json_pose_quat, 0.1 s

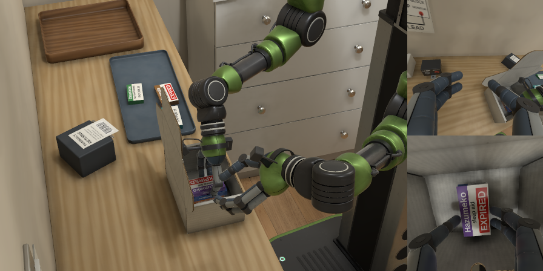R 466 -27 50, 9 -1 -100, -13 -99 0, 52, tips 0 -34 145, 12 35 147, -12 35 146. L 541 216 273, 70 -48 -52, -47 -87 17, 45, tips 0 32 145, 12 -30 147, -12 -30 147. Base. Camera 914 980 1114, -30 -71 -64, -91 41 -2
{"right": {"position": [0.466, -0.027, 0.050], "rotation": [0.003, 0.997, -0.066, 0.043], "gripper": 0.052, "thumb": [0.000, -0.034, 0.145], "index": [0.012, 0.035, 0.147], "middle": [-0.012, 0.035, 0.146]}, "left": {"position": [0.541, 0.216, 0.273], "rotation": [0.190, 0.856, -0.174, 0.449], "gripper": 0.045, "thumb": [0.000, 0.032, 0.145], "index": [0.012, -0.030, 0.147], "middle": [-0.012, -0.030, 0.147]}, "base": [0.000, 0.000, 0.000]}

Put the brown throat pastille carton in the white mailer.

{"right": {"position": [0.466, -0.030, 0.092], "rotation": [0.003, 0.997, -0.070, 0.042], "gripper": 0.078, "thumb": [0.000, -0.049, 0.145], "index": [0.012, 0.049, 0.147], "middle": [-0.012, 0.049, 0.146]}, "left": {"index": [0.012, -0.031, 0.147], "middle": [-0.012, -0.031, 0.147]}}
